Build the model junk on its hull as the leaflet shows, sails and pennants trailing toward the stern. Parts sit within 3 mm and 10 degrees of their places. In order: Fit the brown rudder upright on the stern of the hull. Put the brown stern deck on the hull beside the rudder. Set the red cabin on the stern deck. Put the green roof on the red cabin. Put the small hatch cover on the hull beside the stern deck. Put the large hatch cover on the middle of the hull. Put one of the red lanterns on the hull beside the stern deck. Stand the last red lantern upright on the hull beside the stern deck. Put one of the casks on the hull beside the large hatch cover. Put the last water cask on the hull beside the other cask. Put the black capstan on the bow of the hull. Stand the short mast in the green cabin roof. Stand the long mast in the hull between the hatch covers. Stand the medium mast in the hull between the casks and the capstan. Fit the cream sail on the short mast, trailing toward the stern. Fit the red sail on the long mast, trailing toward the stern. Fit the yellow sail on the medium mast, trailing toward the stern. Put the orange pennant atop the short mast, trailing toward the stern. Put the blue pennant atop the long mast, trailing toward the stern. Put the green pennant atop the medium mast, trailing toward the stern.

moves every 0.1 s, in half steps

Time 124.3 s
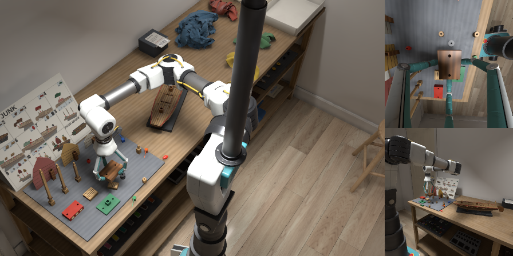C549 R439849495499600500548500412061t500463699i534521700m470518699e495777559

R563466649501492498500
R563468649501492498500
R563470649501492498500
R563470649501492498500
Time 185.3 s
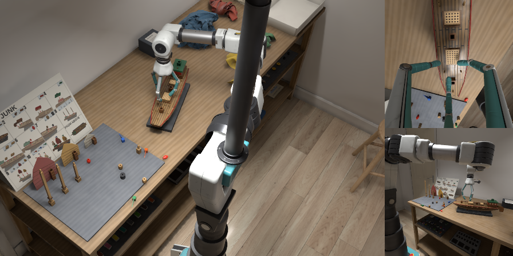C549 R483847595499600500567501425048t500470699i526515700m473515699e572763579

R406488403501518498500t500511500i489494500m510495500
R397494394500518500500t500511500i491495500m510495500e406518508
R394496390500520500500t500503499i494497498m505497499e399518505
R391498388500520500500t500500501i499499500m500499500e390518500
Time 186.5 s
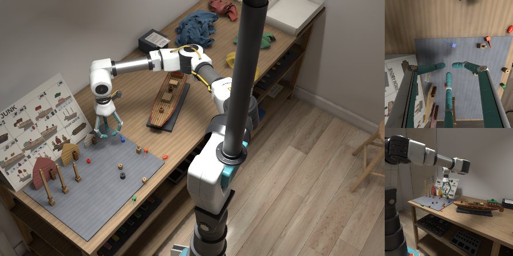C549 R428854540500600500536500407022t500482700i515508699m485509699e514774571

R402532396499520502500
R408532404500518500500
R417532413500518500500
R439538435
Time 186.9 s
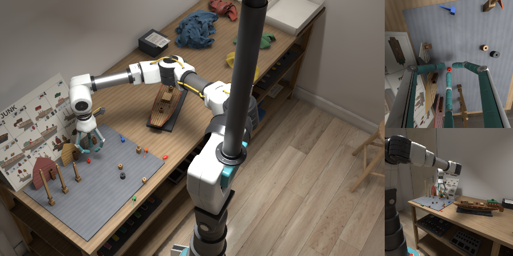C549 R413860525501600500526500403022t500482699i515509699m485509699e496778559

R463542459501508503500
R485532481
hold
hold
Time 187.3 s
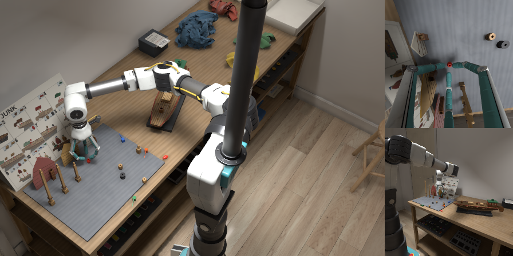C549 R409865521500600500523500403022t500482699i515509699m485509699e491781554

hold
hold
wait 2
R504512497
R505528496500498500500
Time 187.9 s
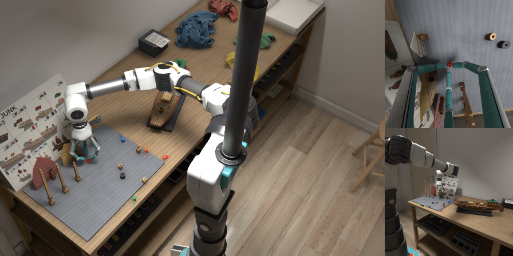C549 R410866521500600500524500403022t500482699i515509699m485509699e492782554

R506538496
R504536497
R502524496
hold
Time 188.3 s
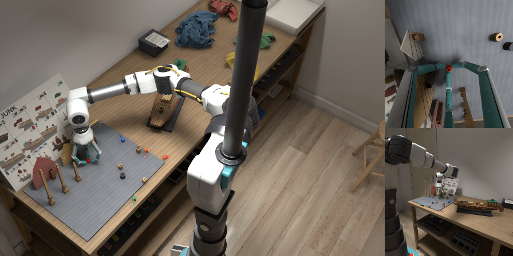C549 R410872521500600500524500403022t500482699i515509699m485509699e492785553

hold
Rt500503500i498499500m502499500
Rt500505500i496498500m504498500
Rt500505500i496498500
Rt500505500i496498500m504498500
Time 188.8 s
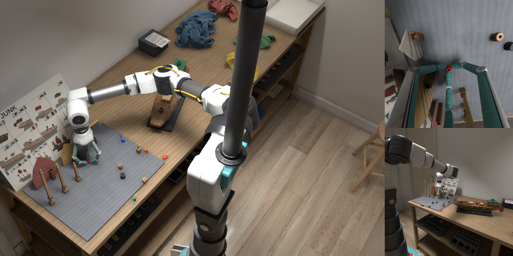C549 R410872521500600500524500403014t500487699i512507699m488507699e492785553

Rt500505500i496498500m504498500
Rt500502499i498499499m502499499
Rt500505498i493495497m507495497
hold
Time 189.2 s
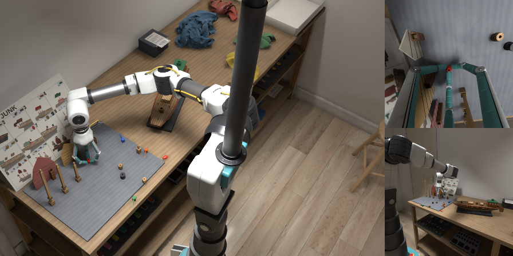C549 R410872521500600500524500403011t500488699i510506699m490506699e492785553

Rt500505498
Rm506496498
hold
hold
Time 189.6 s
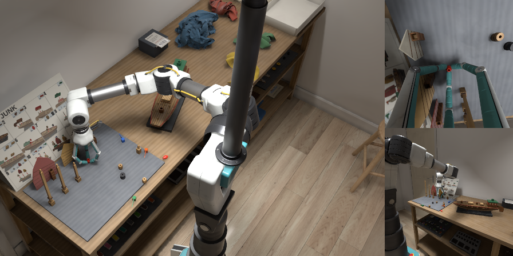C549 R410872521500600500524500403011t500488699i510506699m490506699e492785553

R505472503
R512450513
R531436540
R554442570500498500500
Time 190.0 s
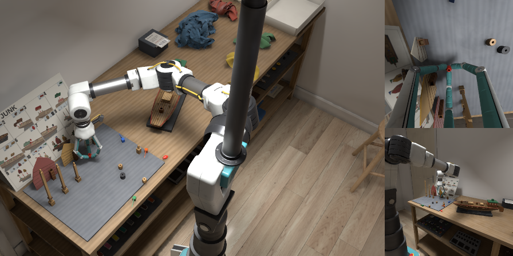C549 R413865525500600500524500403011t500488699i510506699m490506699e494782556

R572446597
R582448611500496500500
R588448619
R592448623
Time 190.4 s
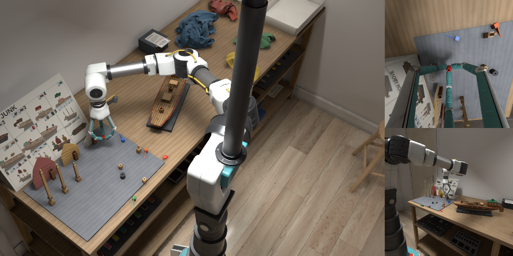C549 R426857544499600500526500403011t500488699i510506699m490506699e510777568

R593446626501498498500e610460554
R595448627501496498500
R594450629
R597454628500496500500
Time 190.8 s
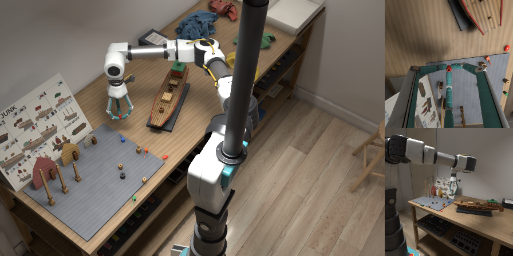C549 R442849567500600500528500404011t500488699i510506699m490506699e529771577

R596458629500496500500
R597460630
R597464632501496498500
R597466632
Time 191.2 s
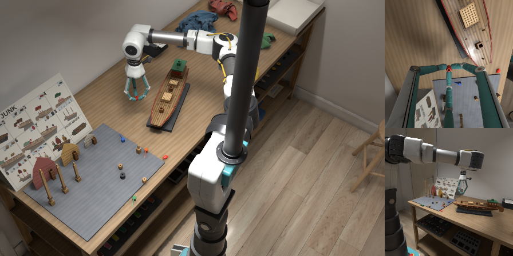C549 R459842589499600500530500405011t500488699i510506699m490506699e546766580

R597472632
R598474633501498498500
R598476633501496498500
R597478630
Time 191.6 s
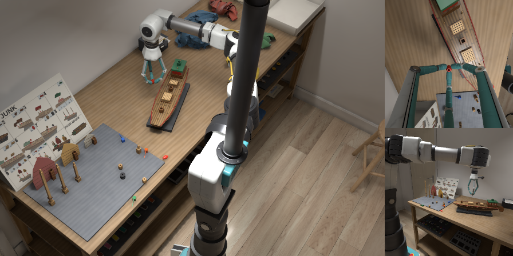C549 R473839610500600500531500405011t500488699i510506699m490506699e558763581

R595478627502496501500
R589484617
R572512593
R549546563503498499500
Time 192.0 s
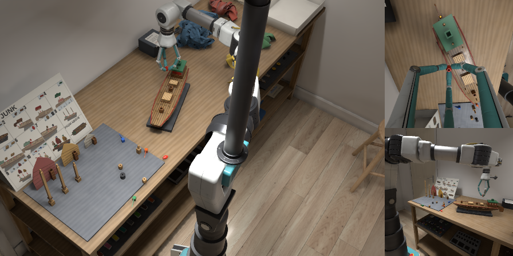C549 R489838632499600499533500406011t500488699i510506699m490506699e563762580

R527566534
R511566514
R504544502
hold
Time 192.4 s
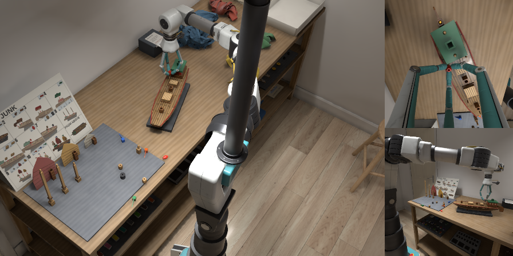C549 R491848635500600500534500406011t500488699i510506699m490506699e562765580

hold
hold
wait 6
R500494496
Re496498500
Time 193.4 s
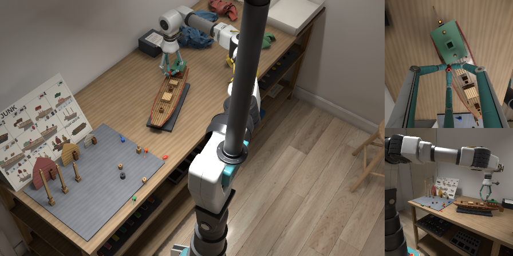C549 R491849635500600501534501406011t500488699i510506699m490506699e562765580

hold
hold
hold
hold
R502500496
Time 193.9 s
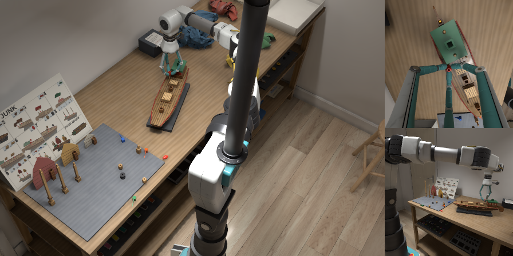C549 R491849635500600501534501406011t500488699i510506699m490506699e563765580

R501504498
R501508498497500501500
R499510497
R500512496t500504499i494495497m506495497
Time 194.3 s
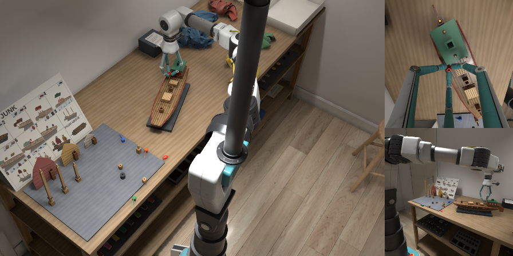C549 R491850635500600500534500406011t500488699i510506699m490506699e562765580

R502512496
R502512496
R502512496498500499500
R502512496
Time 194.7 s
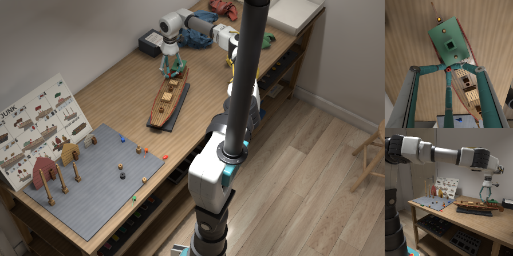C549 R491853635500600499534499406011t500487699i510506699m490505699e561766580

R502510496
R499510497
hold
hold
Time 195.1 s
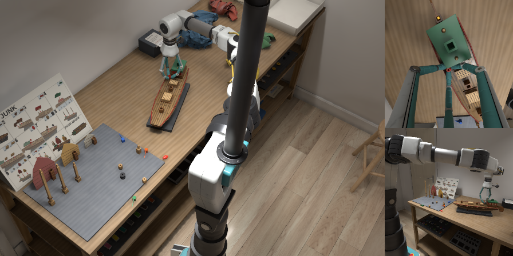C549 R491855635500600498534498406011t500487699i510506699m490505699e560767580

hold
R502500496t500504499i496497499m504497499
Rt500501500i499499500m501499500
Rt500499500i501500500m499500500
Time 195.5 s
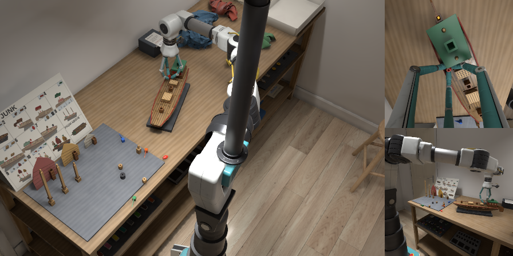C549 R491855635500600498534499406011t500487699i511506699m490506699e560767580

Rt500499500i501501500m499501500
Rt500498500i502501500m498501500
Rt500498500i502501500
Rt500498500
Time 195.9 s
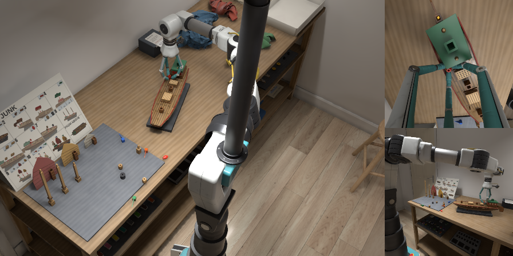C549 R491855635500600498534499406017t500484700i513507699m487507699e560767580

Ri501501500m499501500
Rt500499500i501501500m499501500
Rm499501500
Rm499501500
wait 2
R500480496
R502464496
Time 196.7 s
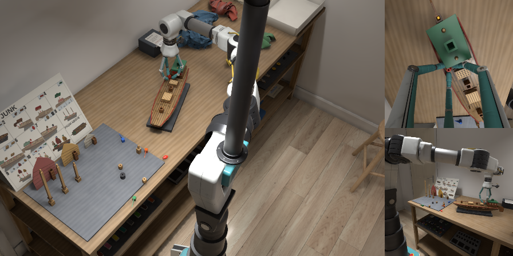C549 R491854635500600498534498406020t500483700i514508699m486508699e560767580

R500442496
R502428496
R499430497
R501442498
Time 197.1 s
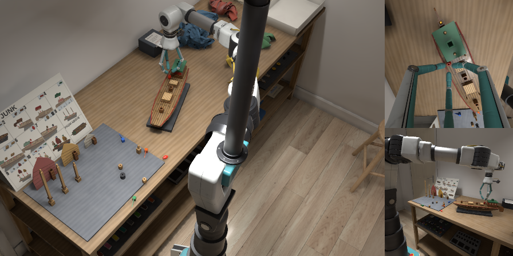C549 R491844635500600499534499406020t500483700i514508699m486508699e562764580

R502464496499500497500
hold
hold
R500496496500500500500
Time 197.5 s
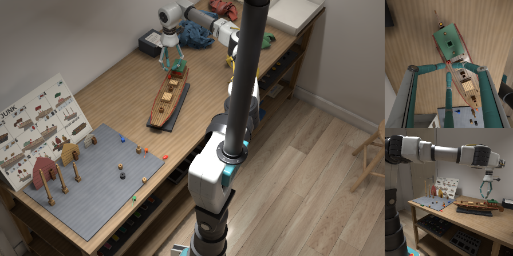C549 R491841635501600498534498406020t500483700i514508699m486508699e561763580

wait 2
R501492498
R501482498e494490499
R502466496e494478499
R500448496e492470498
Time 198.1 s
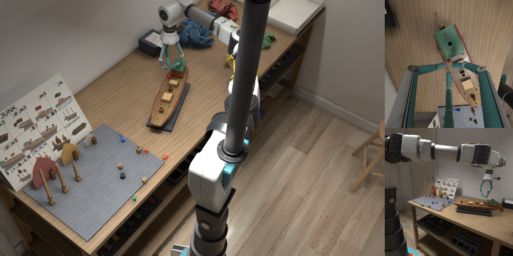C549 R491838635501600498534498406020t500483700i514508699m486508699e561761580

R500436496e492464498
R502442496e492464498
R502446496e492462498
R502448496e492458498
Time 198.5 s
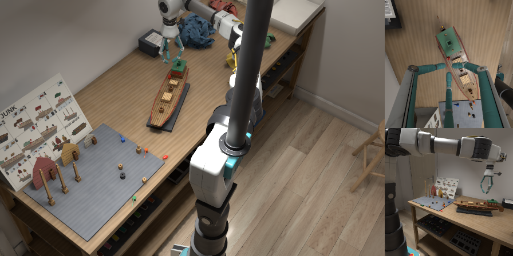C549 R491828635501600498534498406020t500483700i514508699m486508699e561755580

R500442496e492454498
R500440496e492452498
R500438496e492452498
R502440496e492452498
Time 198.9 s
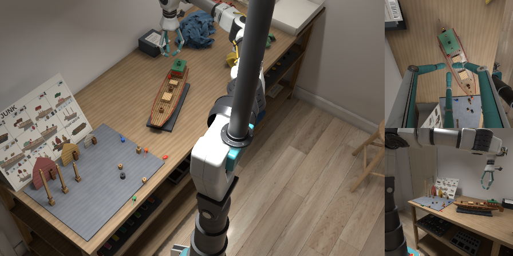C549 R491818635501600498534498406020t500483700i514508699m486508699e561746580

R502446496e492454498
R500458496e492462498
R500476496e492480498
hold
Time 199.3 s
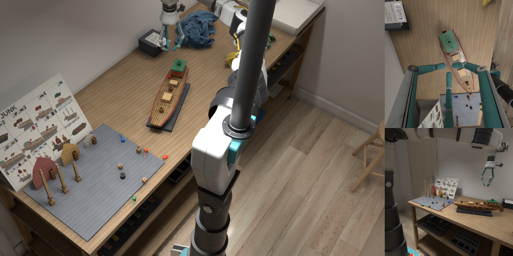C549 R491812635501600498534498406020t500483700i514508699m486508699e561739580

hold
hold
hold
R505494478497502505500t500498500i502501500m498501500
R507500454493504510500
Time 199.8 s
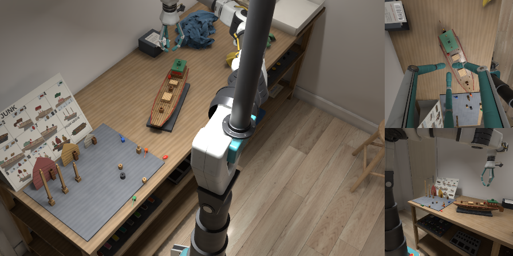C549 R491812635501600498534498406020t500483700i514508699m486508699e562739579

R514516424487506516500
R519536397484508523500
R520550378479510528500
R521558365476510530500
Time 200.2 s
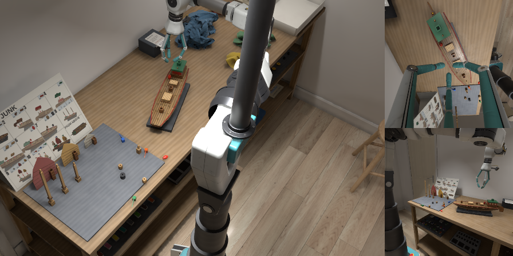C549 R492818619489599490530494405024t500481700i516509699m484509699e576738577

R520564355474510534500
R522570352473512536500
R522578352471512535500
R522582352471512535500
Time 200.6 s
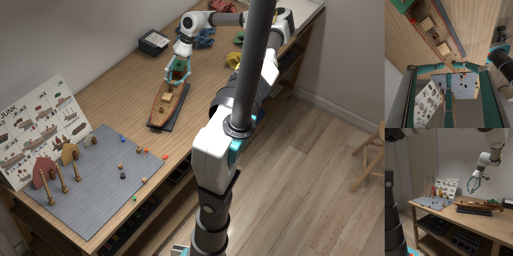C549 R494828597472594479527487405025t500481700i516509699m484509699e592730573

R520590355469512534500
R520596360468512536500
R522600365469512534500
R523606370470512532500
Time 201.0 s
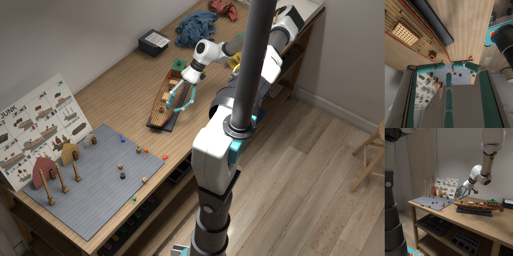C549 R495842572453581465525475407025t500481700i516509699m484509699e596728571

R523606375471512530500
R521604379474512529500
R521598385475512528500
R514590393477510527500
